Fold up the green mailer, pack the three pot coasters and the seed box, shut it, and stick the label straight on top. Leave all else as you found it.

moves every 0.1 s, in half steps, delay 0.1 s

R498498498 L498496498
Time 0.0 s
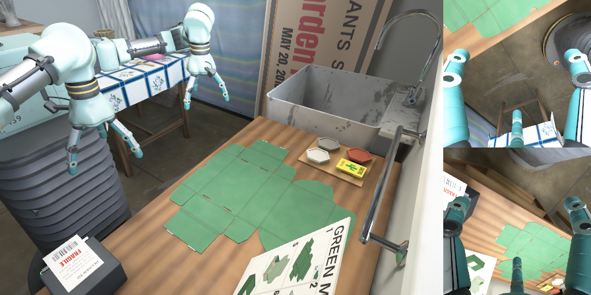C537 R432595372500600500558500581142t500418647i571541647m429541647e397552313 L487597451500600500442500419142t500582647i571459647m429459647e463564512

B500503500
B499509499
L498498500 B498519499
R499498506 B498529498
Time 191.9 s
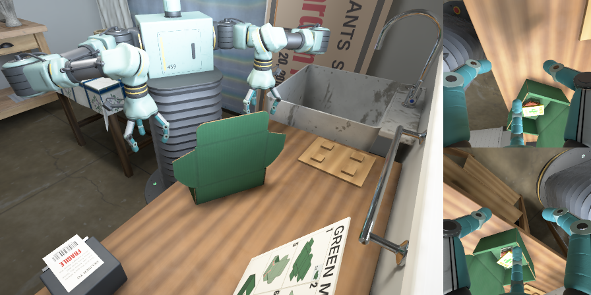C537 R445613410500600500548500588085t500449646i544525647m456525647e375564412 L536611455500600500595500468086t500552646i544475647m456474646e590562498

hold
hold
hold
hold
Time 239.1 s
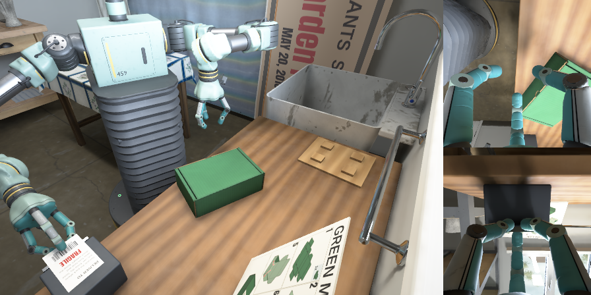C537 R413631331573539443568454557013t500486647i513507647m488507647e313595405 L493613439500600500600500494053t500534647i530483647m470483646e541555490

Rt500503499i495497498m505497498
Rt500503499
hold
hold
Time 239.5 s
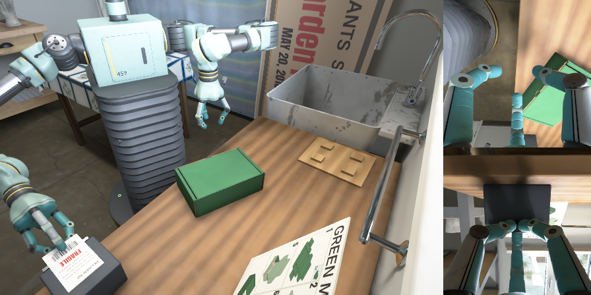C537 R413631331573539444568454557004t500490646i509505645m491505646e313595405 L493613439500600500600500494053t500534647i530483647m470483646e541555490

hold
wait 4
R501494503
R497480505
R492464509
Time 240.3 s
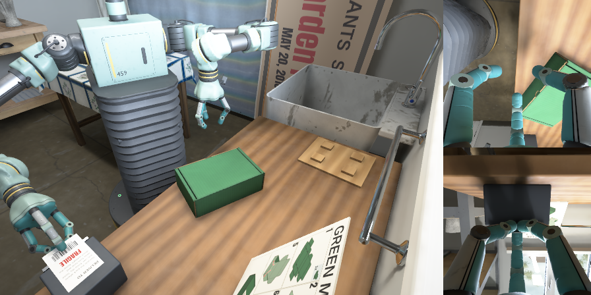C537 R413631331573539444568454557003t500491646i508504645m491505646e313595405 L493613439500600500600500494053t500534647i530483647m470483646e541555490

R488446512t500502499i498499499m504497498
R485432514
R491422511m504498498
R499420506
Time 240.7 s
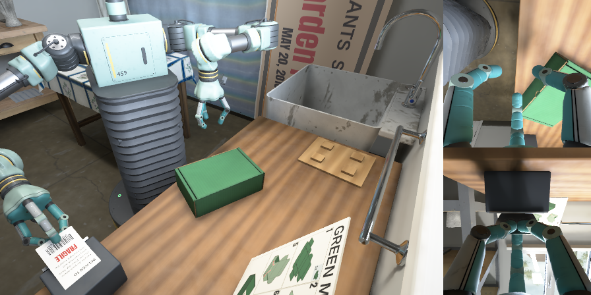C537 R411624332573539443568454557002t500491646i508504645m492505646e311591405 L493613439500600500600500494053t500534647i530483647m470483646e541555490

R506420501
R507424500
R507444500
R503464502
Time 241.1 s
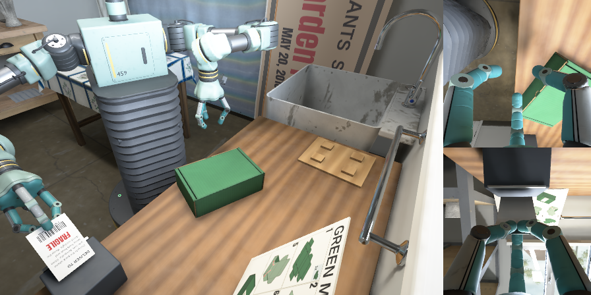C537 R411614332573539443568454557002t500491646i508504645m492505646e310585404 L493613439500600500600500494053t500534647i530483647m470483646e541555490

hold
R501492503
hold
hold
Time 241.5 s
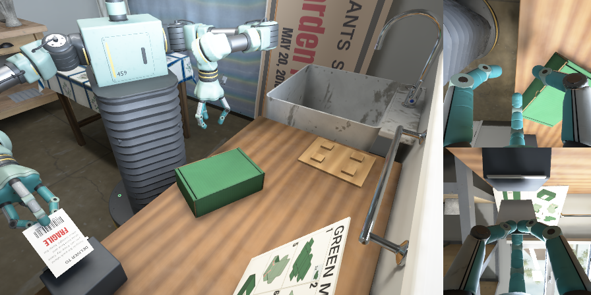C537 R412610332573539444568454557002t500491646i508504645m492505646e310584404 L493613439500600500600500494053t500534647i530483647m470483646e541555490

R522498518500502500500
R550498534499506502500
R585500557500510500500
R611500572500516500500
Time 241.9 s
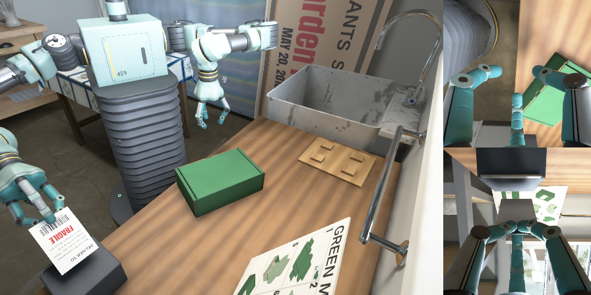C537 R414610333572539443569454556002t500491646i508504645m492505646e311585403 L493613439501600500600500494053t500534647i530483647m470483646e541555490

R627500584500518500500
R636498591498520499500
R637496599498522499500
R637498603498522499500
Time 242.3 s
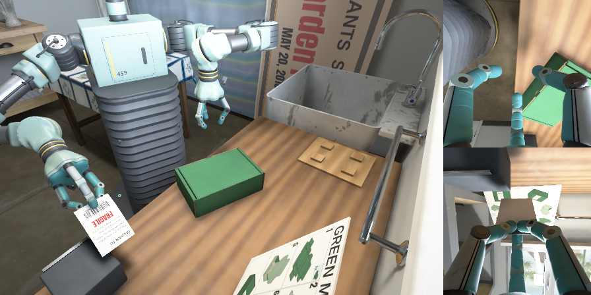C537 R434611346567540437574455550002t500491646i508504645m492505646e324596399 L493613439500600500600500494053t500534647i530483647m470483646e541555490

R636496608498522499500
R634498611498522499500
R630498615498522499500
R625500619500520500500e701570537
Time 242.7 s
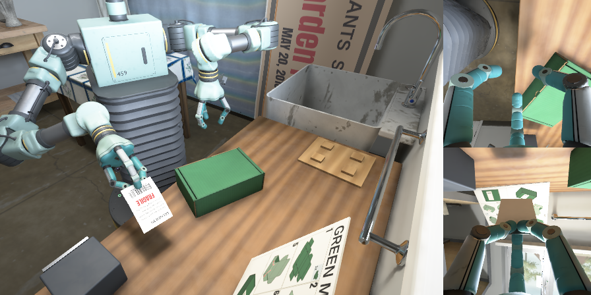C537 R454611361560539430579455542002t500491646i508504645m492505646e349609396 L493613439500600500600500494053t500534647i530483647m470483646e541555490

R622500625500520500500i497499499e699566556
R619500625500520500500e697560576 L501498498500502500500i498501499m501500500
R617498629498520499500e693554594 L515500474498518496500t500495499i493504498m506504499
R613500628498520499500e682544609 L532502442497534494500t500497500i497502500m503501500
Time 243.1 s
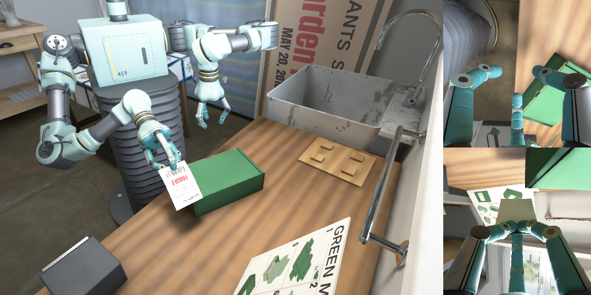C537 R472612378552539424582454534002t500491646i508504646m492505646e378619403 L493613439500600500600500494052t500534646i529483647m471483646e541555490

R602500618498518499500i498499499e659530609 L549504413493552491500t500493499i492505498m508505498
R588502603500516500500e630516599 L561504392493564489500t500485495i482510492m518510492
R566512578500512500500e588508575 L567506382491570488500t500498500i497502500m502502500
R542524555500508500500t500502499e551506548 L569506378490574485500t500492498i491505497m509505497
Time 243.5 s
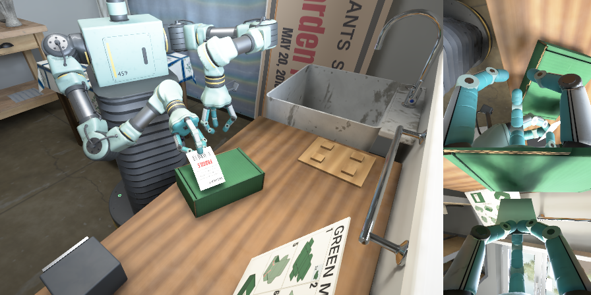C537 R486613394546539420585454527002t500491646i508504646m492505646e404625419 L499614429503600498596496473032t500526645i520489644m480488644e539554486

R520536533 L570506376490574485500t500504503i507496504m493496504
R508540518 L570506376489576484500t500497500i496502500m503502500
R497540512 L566506379489576484500t500502502i505497503m495497503
R494538510 L557510383490574485500t500496499i495503499m505503499
